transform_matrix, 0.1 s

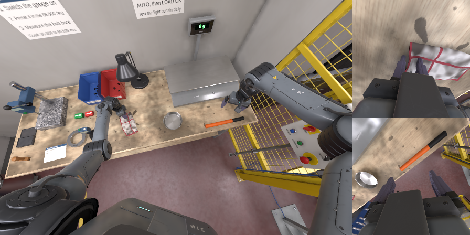R 604 -215 267, 0 0 -100, 0 -100 0, 94. L 451 521 13, -3 -2 -100, -72 -69 3, 30. Base. Camera 214 15 903, 35 10 -93, 27 -96 0
right matrix: 1.000 0.000 0.000 0.604 0.000 -1.000 0.000 -0.215 0.000 0.000 -1.000 0.267; gripper: 0.094
left matrix: 0.690 -0.723 -0.025 0.451 -0.723 -0.690 -0.022 0.521 -0.001 0.034 -0.999 0.013; gripper: 0.030
base: 0.000 0.000 0.000

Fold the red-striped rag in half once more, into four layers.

right matrix: 1.000 0.000 -0.001 0.604 0.000 -1.000 0.000 -0.216 -0.001 0.000 -1.000 0.268
left matrix: 0.691 -0.722 -0.023 0.450 -0.723 -0.691 -0.020 0.519 -0.002 0.030 -1.000 0.010; gripper: 0.023
